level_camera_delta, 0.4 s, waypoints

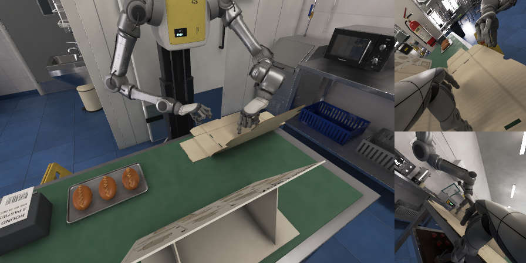R 39 543 780, 67 72 -19, 69 -70 -20, 22, tips 15 24 122, 17 77 124, 7 47 80, -11 43 72. L 231 517 679, 6 99 -8, 86 -1 51, 61, tips 10 2 134, 16 -103 135, 7 -47 80, -11 -43 72. Base. Camera 1420, -1 62 78, 100 2 0

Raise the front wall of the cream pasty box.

R516506480500500500501t500500500i500501500m500500499r500500500 L500520501499500500493t500493500i500507501m500500500r500500499 B500500500
